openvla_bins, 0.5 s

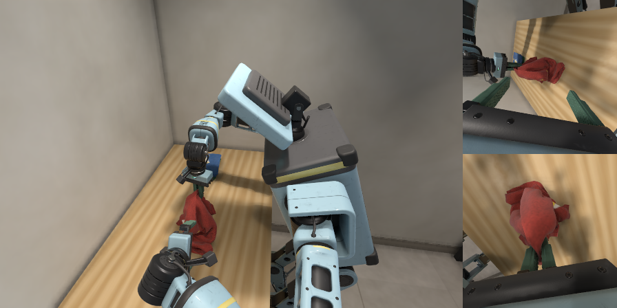R -132 167 992, -1 84 54, -92 -21 32, 8. L -116 256 681, 10 6 99, -8 100 -5, 110. Base. Camera 1650, 1 -84 -54

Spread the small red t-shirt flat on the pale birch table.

117 81 96 123 114 134 14 129 128 128 128 128 128 255 128 128 128
